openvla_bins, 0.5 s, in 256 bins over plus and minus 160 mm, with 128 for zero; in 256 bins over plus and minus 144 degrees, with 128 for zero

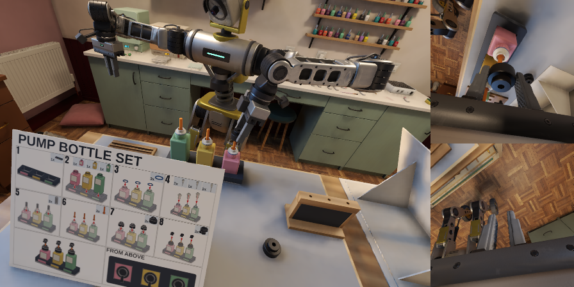R -414 -288 790, -11 78 62, -88 -37 31, 18. L 74 -30 595, -35 74 57, 5 62 -78, 42. Base. Camera 533, 11 -78 -62

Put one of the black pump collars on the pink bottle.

128 128 128 128 128 128 41 125 138 139 128 128 128 87 128 128 128
